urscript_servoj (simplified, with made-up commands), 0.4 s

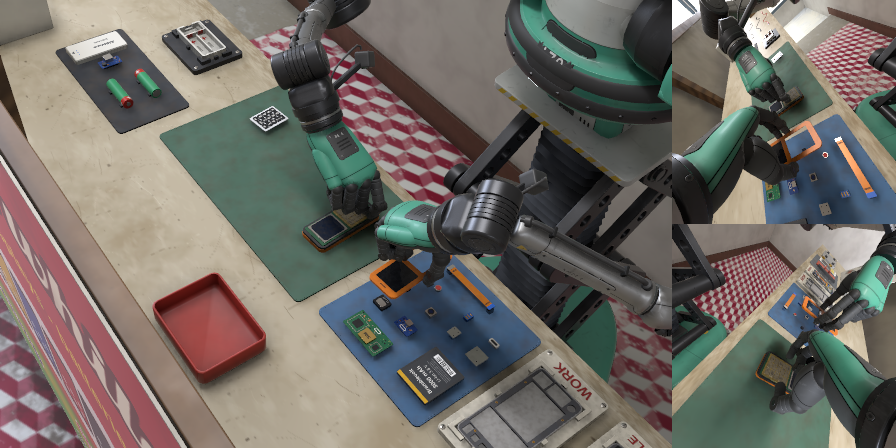R joints 44 42 -41 114 82 -82 -42, 405 -78 29, -2 -1 -100, -7 100 -1, 25, tips 16 19 107, 16 75 108, 6 44 74, -10 40 66, -22 39 60. L joints 49 44 -40 115 83 -81 -32, 426 80 68, -1 -1 -100, -8 100 -1, 45, tips 15 -16 124, 24 -76 125, 6 -76 125, -10 -43 57, -21 -41 52. Torso joints 218. Base. Camera 926 532 886, -42 -51 -75, -81 59 5
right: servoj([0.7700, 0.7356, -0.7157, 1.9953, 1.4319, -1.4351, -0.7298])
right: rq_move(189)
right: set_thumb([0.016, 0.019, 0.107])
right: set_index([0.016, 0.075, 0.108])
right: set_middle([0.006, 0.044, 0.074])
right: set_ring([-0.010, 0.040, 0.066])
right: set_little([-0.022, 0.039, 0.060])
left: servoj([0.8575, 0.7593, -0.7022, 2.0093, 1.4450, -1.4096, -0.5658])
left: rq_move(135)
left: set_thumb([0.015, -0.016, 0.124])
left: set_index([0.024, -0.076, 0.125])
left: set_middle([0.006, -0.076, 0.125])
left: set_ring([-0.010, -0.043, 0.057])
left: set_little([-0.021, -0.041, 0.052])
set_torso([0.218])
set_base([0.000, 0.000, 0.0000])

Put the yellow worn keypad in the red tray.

right: servoj([0.7635, 0.7339, -0.7198, 1.9941, 1.4248, -1.4278, -0.7344])
right: rq_move(188)
right: set_index([0.016, 0.074, 0.108])
right: set_middle([0.006, 0.044, 0.075])
right: set_little([-0.021, 0.039, 0.059])
left: rq_move(173)
left: set_thumb([0.016, -0.023, 0.123])
left: set_index([0.024, -0.073, 0.125])
left: set_middle([0.006, -0.073, 0.124])
set_base([0.000, 0.000, 0.0001])
